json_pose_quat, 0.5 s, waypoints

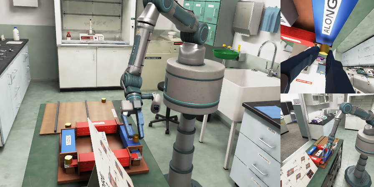R 249 623 997, -28 71 -65, -93 -36 0, 25. Base. Camera 172 1477 1492, 9 -93 -35, -99 -12 6
{"arm": {"position": [0.249, 0.623, 0.997], "rotation": [0.236, -0.749, 0.513, 0.347], "gripper": 0.025}, "base": [0.000, 0.000, 0.000]}

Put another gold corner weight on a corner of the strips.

{"arm": {"position": [0.243, 0.636, 0.997], "rotation": [0.237, -0.750, 0.510, 0.349], "gripper": 0.000}}
